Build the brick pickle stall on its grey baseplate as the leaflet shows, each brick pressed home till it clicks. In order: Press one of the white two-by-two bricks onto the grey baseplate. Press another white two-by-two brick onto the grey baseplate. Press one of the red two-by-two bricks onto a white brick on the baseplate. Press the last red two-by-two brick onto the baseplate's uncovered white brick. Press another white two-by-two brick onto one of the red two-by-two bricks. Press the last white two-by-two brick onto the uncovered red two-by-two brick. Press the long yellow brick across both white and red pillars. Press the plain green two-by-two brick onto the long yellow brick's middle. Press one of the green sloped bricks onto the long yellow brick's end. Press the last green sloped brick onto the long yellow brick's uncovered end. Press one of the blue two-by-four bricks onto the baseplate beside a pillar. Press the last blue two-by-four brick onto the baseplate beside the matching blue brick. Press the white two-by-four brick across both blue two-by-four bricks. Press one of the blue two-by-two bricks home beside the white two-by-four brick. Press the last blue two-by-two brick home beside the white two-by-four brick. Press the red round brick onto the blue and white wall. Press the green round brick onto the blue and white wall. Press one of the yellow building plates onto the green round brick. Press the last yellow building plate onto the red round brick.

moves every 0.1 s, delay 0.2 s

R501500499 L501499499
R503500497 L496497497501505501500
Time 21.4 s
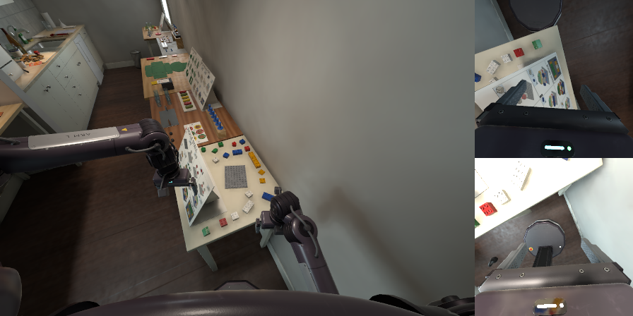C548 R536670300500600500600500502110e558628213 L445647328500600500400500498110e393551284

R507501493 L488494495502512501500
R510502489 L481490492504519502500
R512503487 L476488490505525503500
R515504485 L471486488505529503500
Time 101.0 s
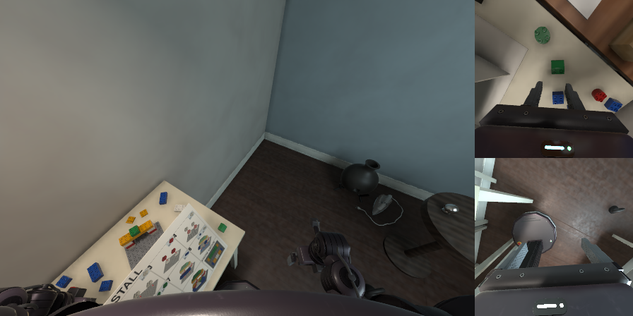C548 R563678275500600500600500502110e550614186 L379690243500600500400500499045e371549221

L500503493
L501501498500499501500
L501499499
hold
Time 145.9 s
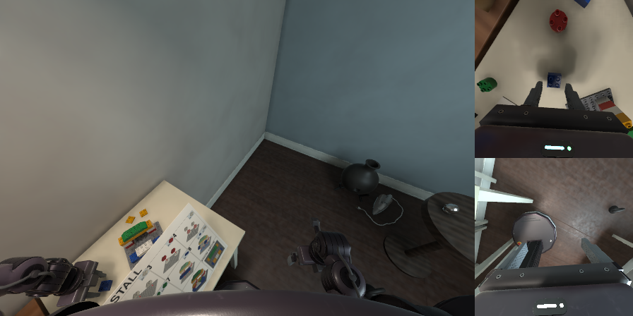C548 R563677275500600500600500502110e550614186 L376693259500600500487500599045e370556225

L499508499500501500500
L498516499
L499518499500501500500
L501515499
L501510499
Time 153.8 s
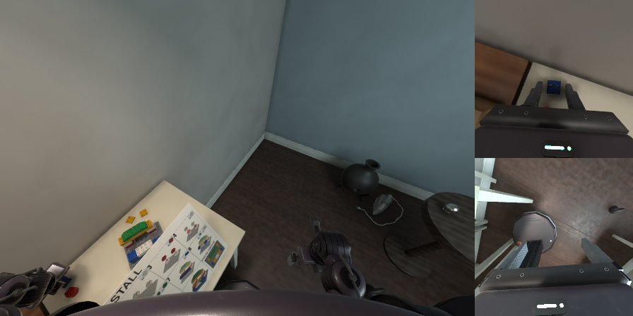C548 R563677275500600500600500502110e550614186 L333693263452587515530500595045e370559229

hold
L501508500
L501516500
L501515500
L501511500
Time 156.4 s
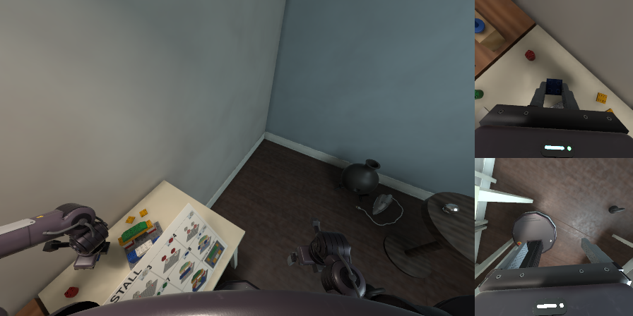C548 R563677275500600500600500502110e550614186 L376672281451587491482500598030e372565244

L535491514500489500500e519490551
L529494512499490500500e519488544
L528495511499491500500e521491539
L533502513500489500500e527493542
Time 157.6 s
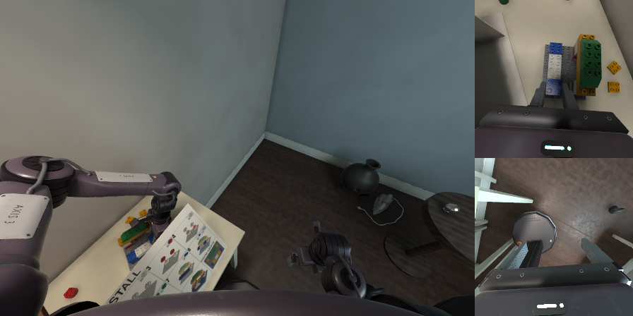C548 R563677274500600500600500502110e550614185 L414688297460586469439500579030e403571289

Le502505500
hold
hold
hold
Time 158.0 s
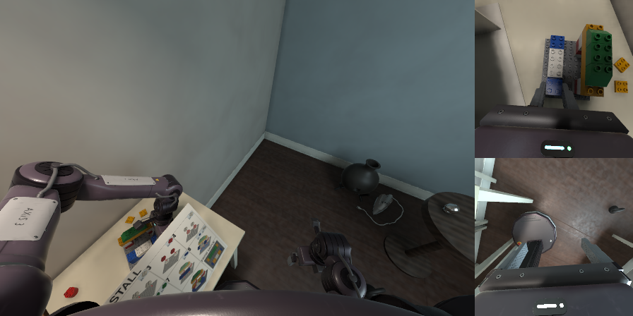C548 R563677274500600500600500502110e550614185 L414692298461587469438500579030e405575290

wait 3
L498500498
L497500497
L498501497
L499502498
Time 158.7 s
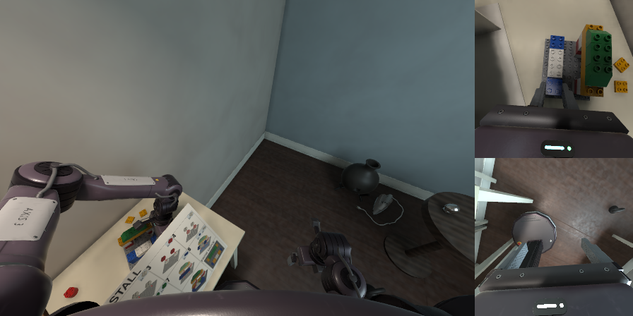C548 R563677274500600500600500502110e550614185 L414692298461587469438500579030e404575289

L500502499500499501500
L501503499
L501506499501500500500
L501508499
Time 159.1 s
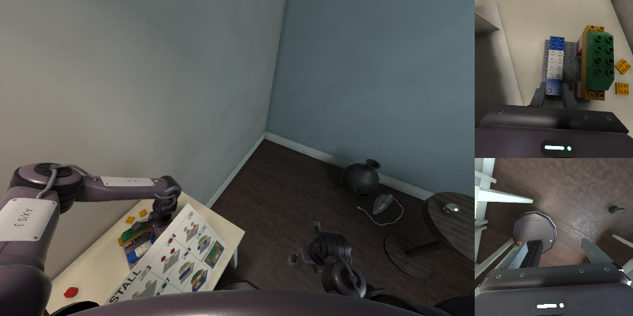C548 R563677274500600500600500502110e550614185 L413693297461587469438500578030e404576289

L501508499
hold
hold
L501503499
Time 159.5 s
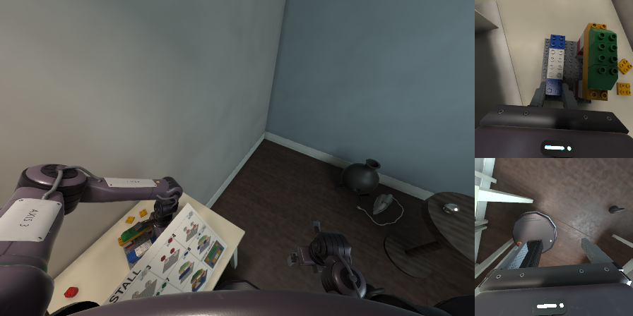C548 R563677275500600500600500502110e549614186 L413694298460586469438499578030e405578290

L500500499500500499515
hold
hold
L501500499
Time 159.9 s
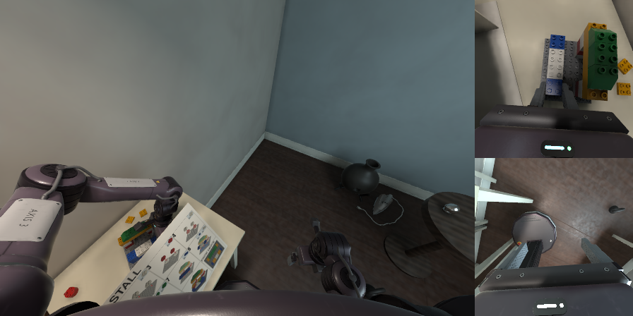C548 R563677275500600500600500502110e550614185 L413694297461586468438500578030e405577290

hold
hold
L500498499
L500491499
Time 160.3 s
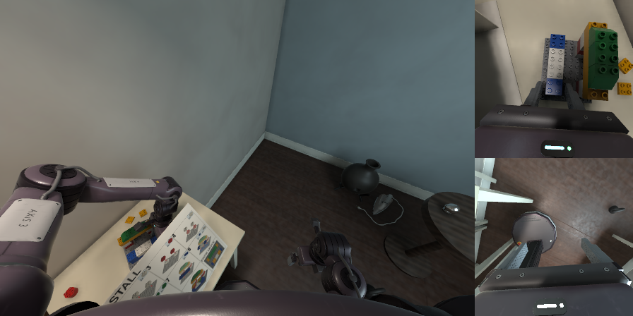C548 R563677274500600500600500502110e550614185 L413694297461586469438500578045e405577289

L500483499501500499500
L497474496502498498500
L491469492503496497500
L481468486504494496500
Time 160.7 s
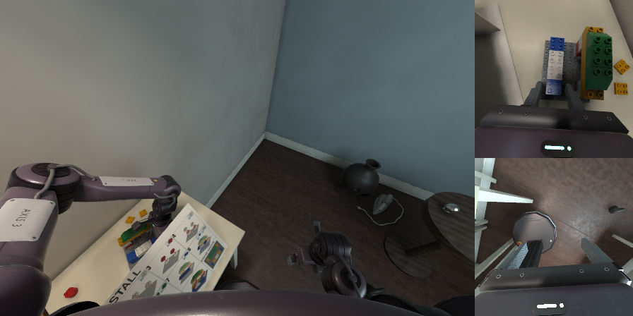C548 R563677274500600500600500502110e550614185 L413691297461587469438500579045e403575288

L473472480505493495500
L465480475505491494500e458479450
L460487472506490493500e461482440
L457496470507491493500e467490432
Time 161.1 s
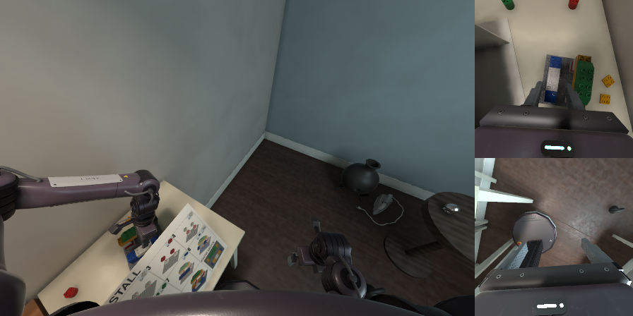C548 R563677274500600500600500502110e549614185 L405677292469591472432499573045e386565276

L455504468507491494500e475496428
L454509468507490495500
L453512468508490495500
L454515469509490495500
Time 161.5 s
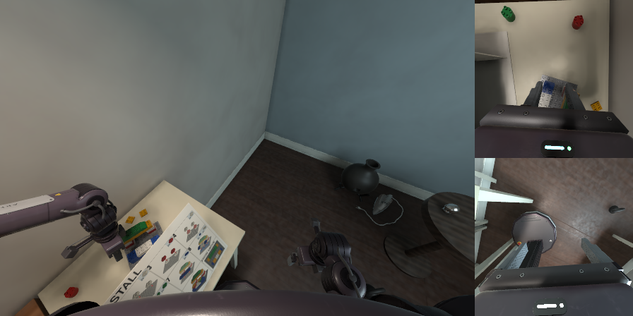C548 R563677275500600500600500502110e550614186 L387676279483596478422500563045e372560247

L454517469508490495500
L455520470508490495500
L457522472509491496500
L465518478508493498500e499497500
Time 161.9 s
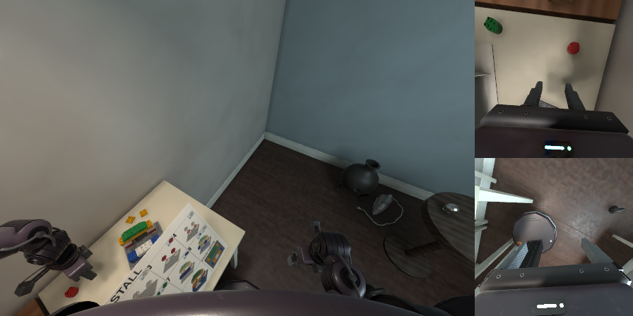C548 R563677275500600500600500502110e550614186 L366683266493599488413500550045e370558226

L475513483505495498500
L485509489504496499500
L491506493503497500500
L496502496
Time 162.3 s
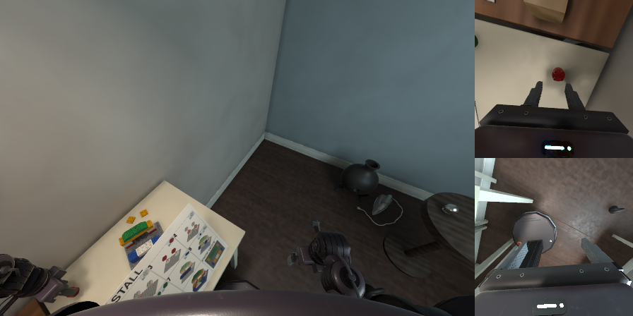C548 R563678275500600500600500502110e550614186 L349693256500600498408501539045e371557225

L499500498
hold
hold
hold
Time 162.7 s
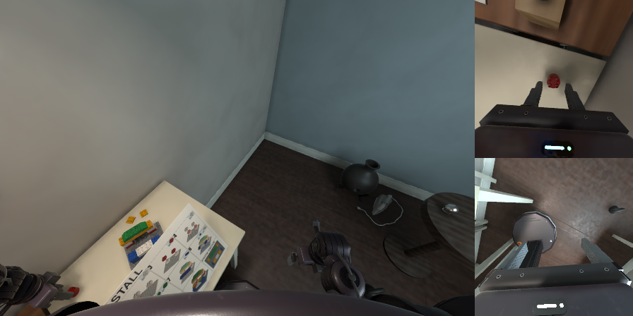C548 R563678275500600500600500502110e550614186 L347694255500600500407500537045e370558226

R501498499 L501506499
L501514499
L501517500
L501515500500499500500
L501510500
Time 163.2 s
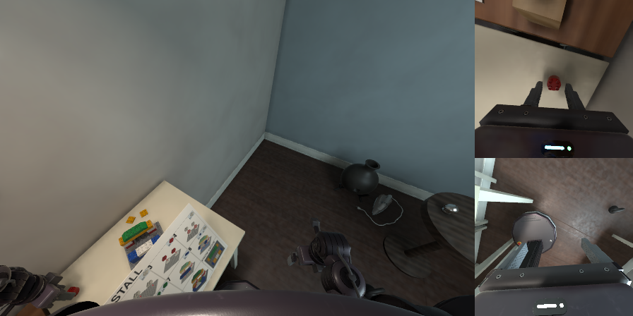C548 R563678275500600500600500502110e550614186 L347697255500600500407500537045e370559230

L501505498500500500475
Le501503500
hold
hold
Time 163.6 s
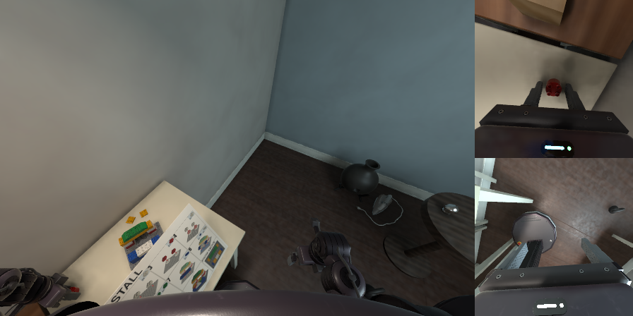C548 R563678275500600500600500502110e550614186 L347702254500600500407500537045e371563235

hold
hold
L501498500
L501492500
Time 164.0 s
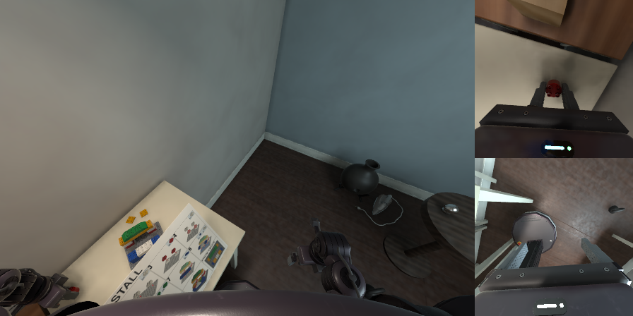C548 R563678275500600500600500502110e550614186 L347702254500600500407500537030e371563235

L502483500
L508475503501503500500
L516470507500506500500e500482478
L525469513500509500500
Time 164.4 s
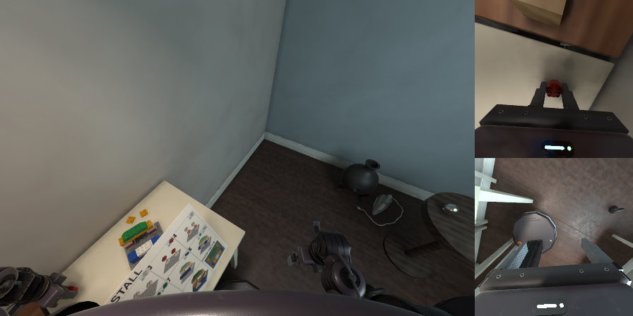C548 R563678275500600500600500502110e550614186 L347699255500600500407500537030e371560231

L533471518500510500500
L540474524500512500500
L545478527499513500500
L549484529500513499500
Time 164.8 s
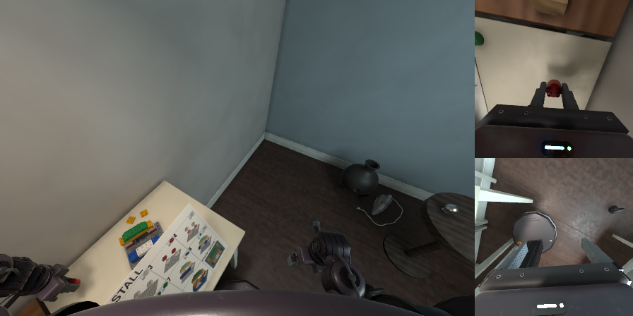C548 R563678275500600500600500502110e550614186 L359685262499600501413499550030e371552221

L551490529500514499500
L551496529500514500500
L548502528500513500500
L539511523500510500500
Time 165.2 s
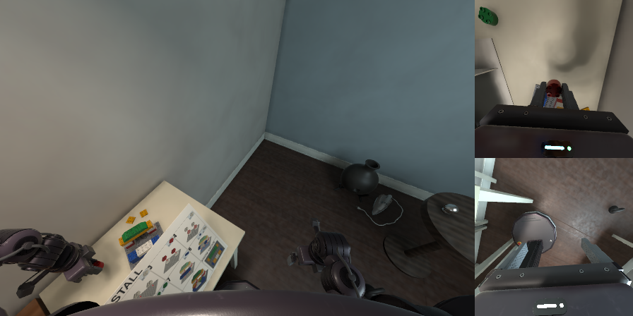C548 R563678275500600500600500502110e550614186 L380679275500600500426500567030e370555226

L529517516500508500500
L519517510500505500500
L513513506501503500500
L507509502501502500500
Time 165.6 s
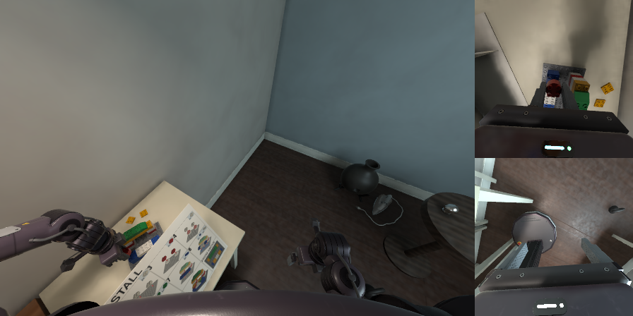C548 R563678275500600500600500502110e550614186 L395683283500600500436500577030e370561236

L502507499
hold
L501500499
hold
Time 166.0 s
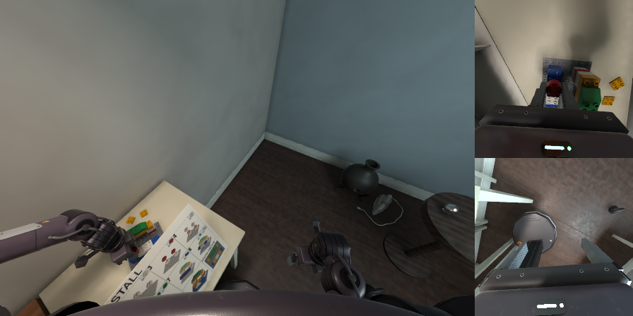C548 R563678275500600500600500502110e550614186 L398688285500600500438500579030e371564241

hold
hold
hold
R501500499 L501500499
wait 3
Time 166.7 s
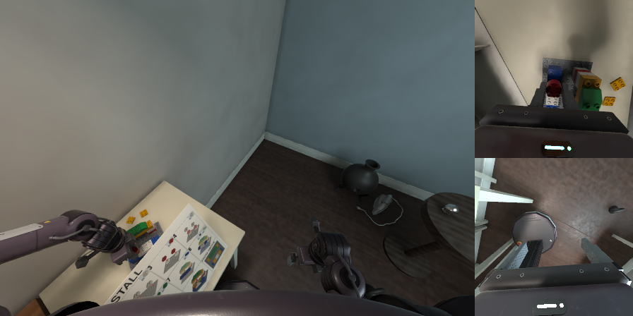C548 R563678275500600500600500502110e550614186 L398689285500600500438500579030e371565241

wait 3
L500502499
L499504499
L500504499
L501503499
L501506499
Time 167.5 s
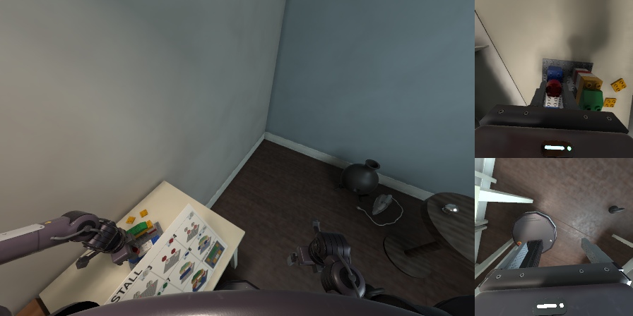C548 R563678275500600500600500502110e550614186 L397690285500600500438500579030e372565242

L501509499
L501508499
hold
hold
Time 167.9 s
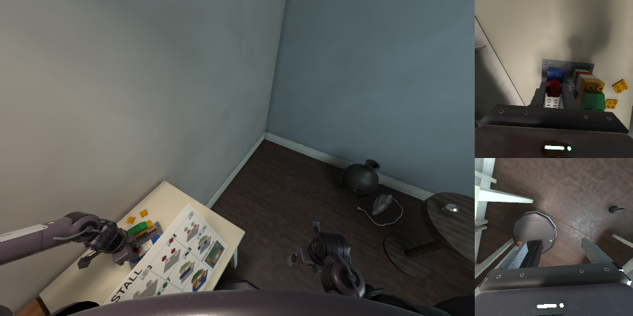C548 R563678275500600500600500502110e550614186 L397692286500600500438500579030e371566243

L501504499
L501500499500500500515
hold
hold
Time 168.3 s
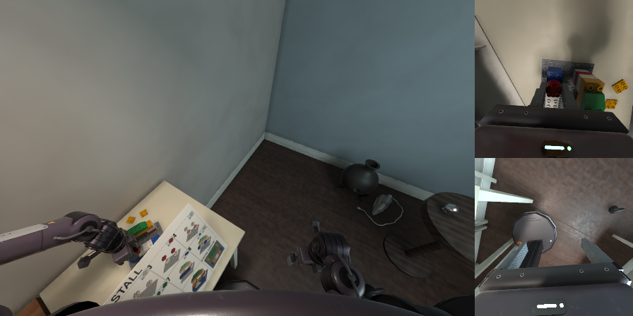C548 R563678275500600500600500502110e550614186 L397692286500600500438500579030e371566243

hold
hold
hold
L501497499
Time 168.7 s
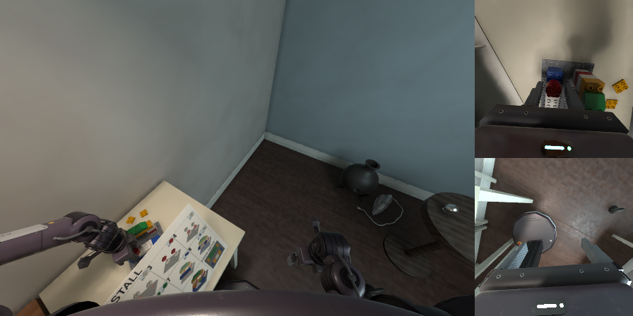C548 R563678275500600500600500502110e550614186 L397692285500600500438500579045e372566242

L501488499
L500478497
L497475488500501500500
L494477476500503500500
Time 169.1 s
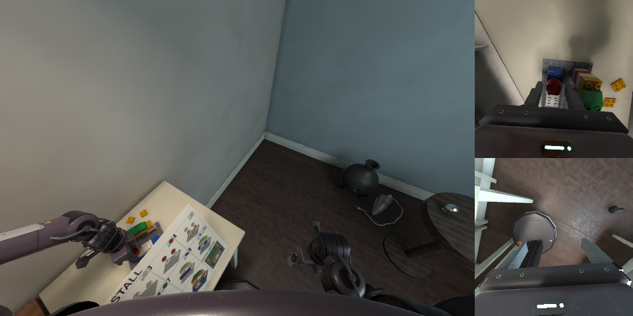C548 R563678275500600500600500502110e550614186 L398688285500600500438500579045e372565241

L491483465500504500500
L489491456500505500500
L488500449500506500500e502481466
L487508443500506500500e504484469
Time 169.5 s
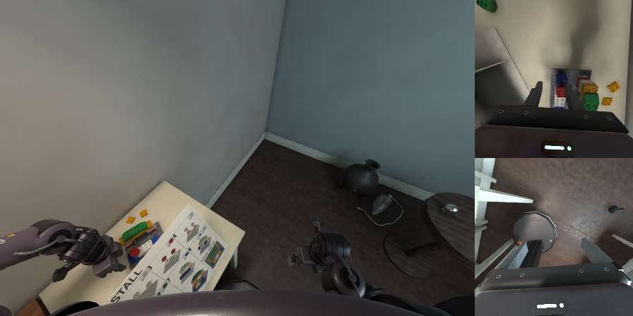C548 R563678275500600500600500502110e550614186 L394680273500600500442500581045e370557229

L488514441500506500500
L490519439500507500500
L494520439500507500500
L498519441500506500500
